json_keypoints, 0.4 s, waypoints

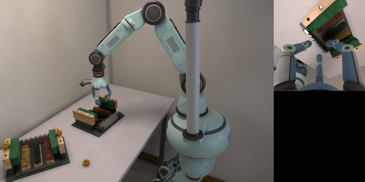R 428 157 169, 0 -1 -100, 32 -95 1, 48, tips 0 -32 147, 27 16 147, -28 16 147. Base. Camera -184 966 714, 39 -81 -44, -90 -44 2
{"arm": {"points": [427.8, 158.0, 289.0, 417.2, 189.1, 168.6, 439.2, 124.7, 169.3], "thumb": [0.0, -32.4, 146.7], "index": [27.5, 15.6, 146.9], "middle": [-27.9, 15.8, 146.6]}, "base": [0.0, 0.0, 0.000]}

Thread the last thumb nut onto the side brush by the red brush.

{"arm": {"points": [399.7, 230.9, 275.8, 373.9, 251.9, 155.5, 427.6, 209.5, 156.0], "thumb": [0.0, -32.5, 146.7], "index": [27.5, 15.8, 146.8], "middle": [-28.0, 16.6, 146.5]}, "base": [0.0, 0.1, 0.000]}
